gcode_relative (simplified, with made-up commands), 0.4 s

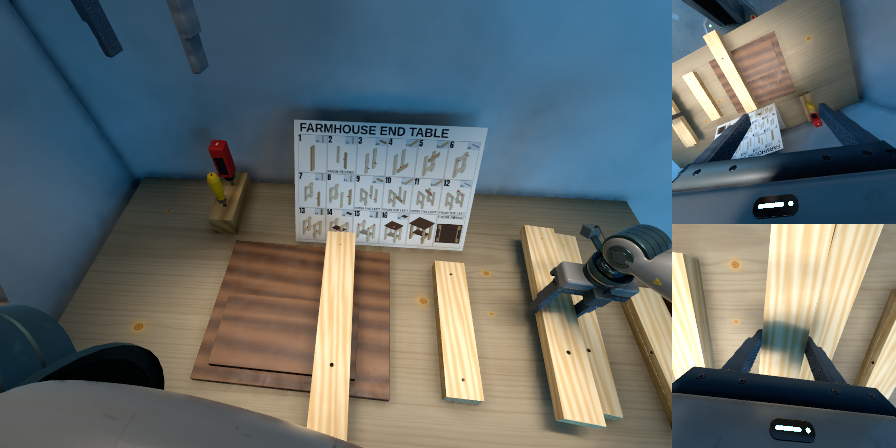R 570 -358 77, 0 0 -100, 15 -99 1, 74. L 469 399 590, 0 0 -100, 0 100 0, 128. Base. Head 19 53. Camera 126 24 802, 57 19 -80, 32 -95 0

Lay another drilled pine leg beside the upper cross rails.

T1 G91 G1 X-38.9 Y62.4 Z-22.9 A-0.3 B-0.2 C1.6 S63.9
T2 G91 G1 X-0.1 Y0.3 Z-0.1
